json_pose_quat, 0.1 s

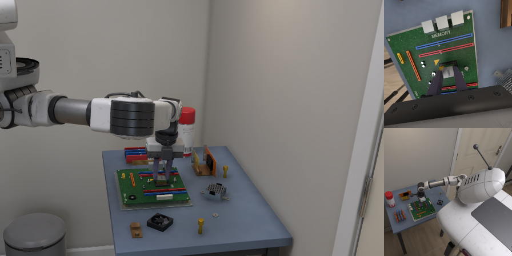R 655 -2 47, -4 8 -100, 97 -24 -6, 26. Base. Camera 99 -1207 725, 44 82 -36, 89 -46 6
{"arm": {"position": [0.655, -0.002, 0.047], "rotation": [0.044, -0.786, -0.617, -0.007], "gripper": 0.026}, "base": [0.000, 0.000, 0.000]}

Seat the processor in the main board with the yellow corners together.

{"arm": {"rotation": [0.042, -0.787, -0.616, -0.007], "gripper": 0.024}}
